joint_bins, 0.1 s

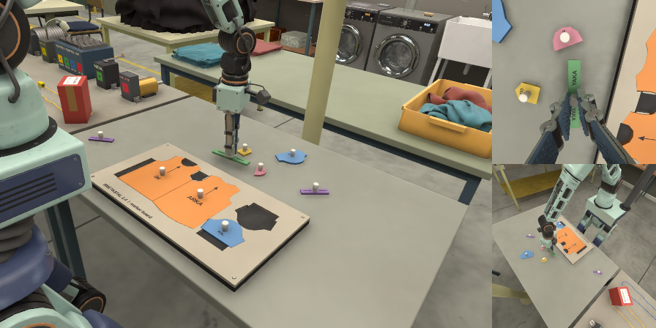R joints -8 50 -13 101 19 31 50, 530 -12 37, 0 0 -100, -92 -40 0, 12. Torso joints 387. Base. Camera -113 -548 498, 68 51 -52, 63 -77 7

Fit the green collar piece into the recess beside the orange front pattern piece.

126 120 129 135 123 128 122 0 128 128 128 128
